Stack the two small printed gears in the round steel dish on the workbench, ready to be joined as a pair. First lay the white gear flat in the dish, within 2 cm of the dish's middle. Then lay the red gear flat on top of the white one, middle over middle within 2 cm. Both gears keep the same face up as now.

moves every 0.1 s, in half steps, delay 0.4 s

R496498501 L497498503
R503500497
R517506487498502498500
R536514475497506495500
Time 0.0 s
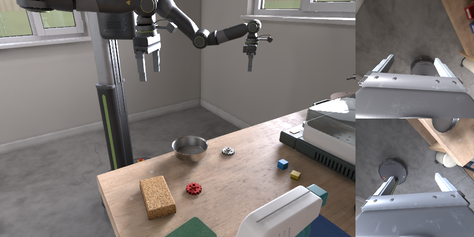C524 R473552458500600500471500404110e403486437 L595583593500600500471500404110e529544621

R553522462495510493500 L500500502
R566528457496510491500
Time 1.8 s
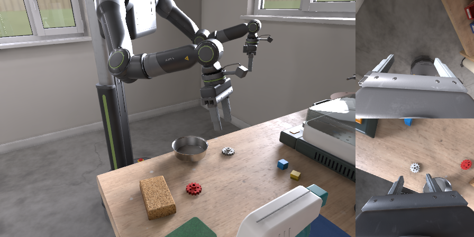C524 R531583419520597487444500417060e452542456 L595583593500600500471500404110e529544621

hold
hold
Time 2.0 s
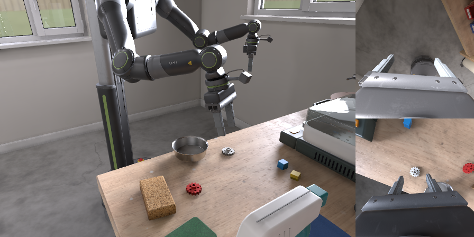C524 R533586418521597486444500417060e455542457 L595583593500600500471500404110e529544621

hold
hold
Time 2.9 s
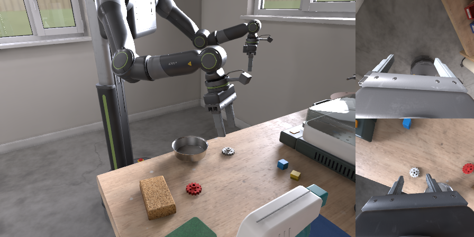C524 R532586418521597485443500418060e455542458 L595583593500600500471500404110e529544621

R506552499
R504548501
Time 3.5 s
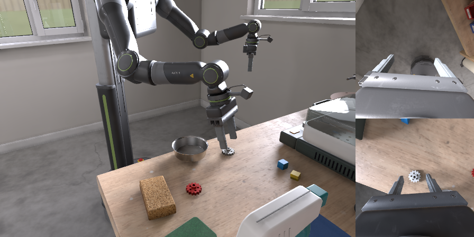C524 R534597417521597486443500418060e458544460 L595583593500600500471500404110e529544621

hold
hold
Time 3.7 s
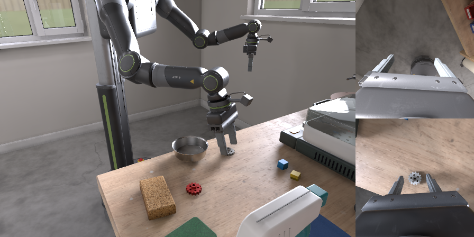C524 R535601417522597486443501418060e459545462 L595583593500600500471500404110e529544621

hold
hold
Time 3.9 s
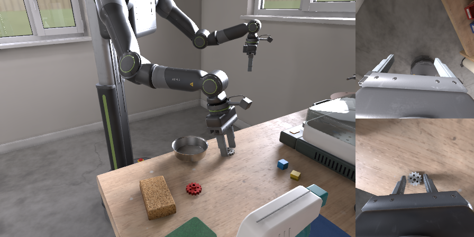C524 R534603417522597486443501418047e459546462 L595583593500600500471500404110e529544621

hold
R498496502498500500480
hold
R499496504500500500500
hold
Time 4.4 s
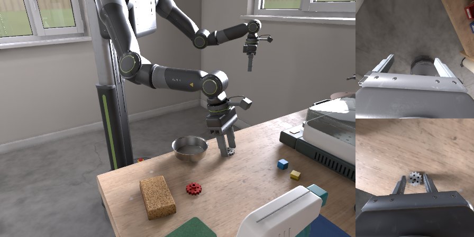C524 R534603417522597486443501418047e459546462 L595583593500600500471500404110e529544621

hold
hold
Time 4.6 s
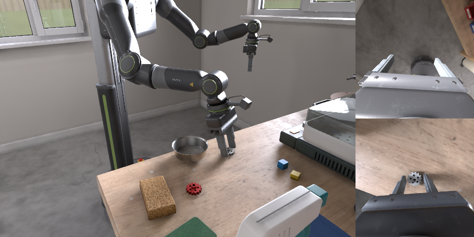C524 R534603417522596485443500418047e459546462 L595583593500600500471500404110e529544621

R498490502
R498476502
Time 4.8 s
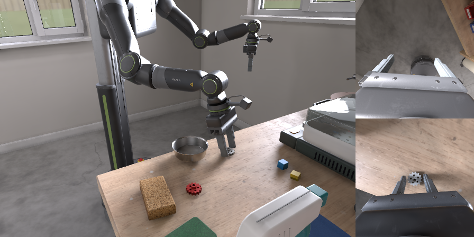C524 R534603417522597485443500418040e459546463 L595583593500600500471500404110e529544621

R495456503500502500500
R491436502500508500500
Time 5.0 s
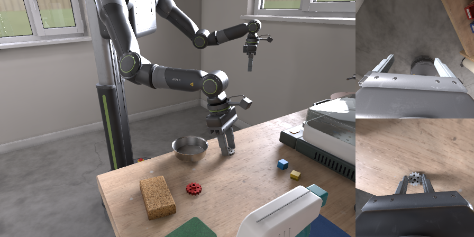C524 R534603417522597485443500418037e459546463 L595583593500600500471500404110e529544621

R476428499500516500500
R447430497500522500500
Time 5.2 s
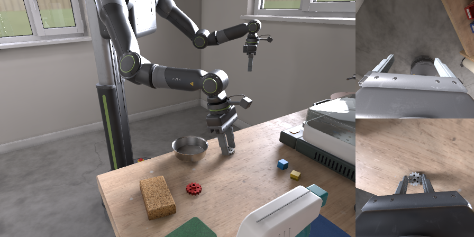C524 R534602417522597485443500417037e459546462 L595583593500600500471500404110e529544621

R422448493500524500500
R406474490500526500500
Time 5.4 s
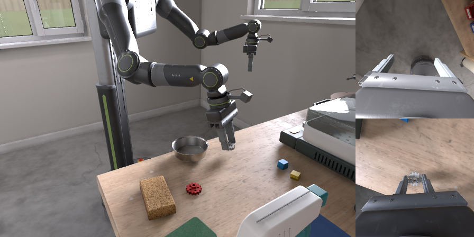C524 R534597417521597485442500418037e458545461 L595583593500600500471500404110e529544621

R406496492502524500500
R415506494502522500500
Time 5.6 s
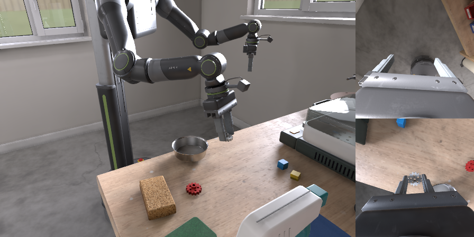C524 R531589416520596483436500423037e455544459 L596583593500600500471500404110e529544621

R438512495500518500500
R464516498500512500500
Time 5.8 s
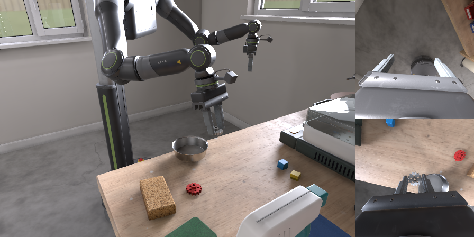C524 R521584415519596481429500429037e446543455 L595583593500600500471500404110e529544621

R484514501500506500500
hold
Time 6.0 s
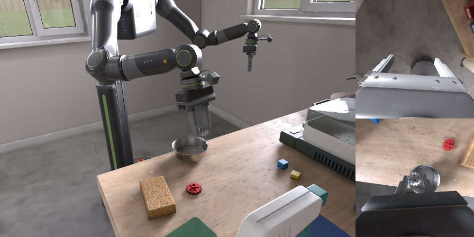C524 R511584414517597480423500436037e436541452 L595583593500600500471500404110e529544621

hold
hold
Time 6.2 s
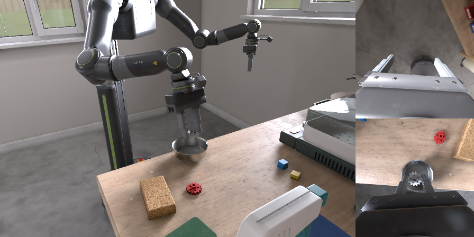C524 R505586413516597479419500441037e429540451 L595583593500600500471500404110e529544621

R497510503
R497526503
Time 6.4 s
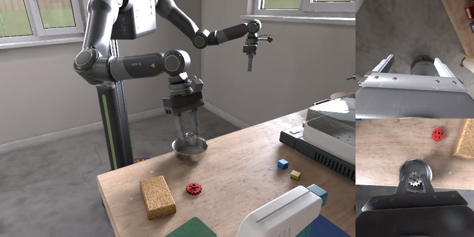C524 R504587413515597479418500442037e427541451 L595583593500600500471500404110e529544621

R499534504
R499534504
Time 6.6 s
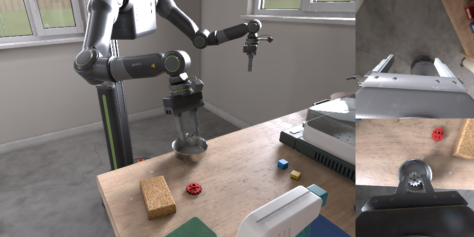C524 R504588413515597479418500442037e427541451 L596583593500600500471500404110e529544621

R499528504
R497522503
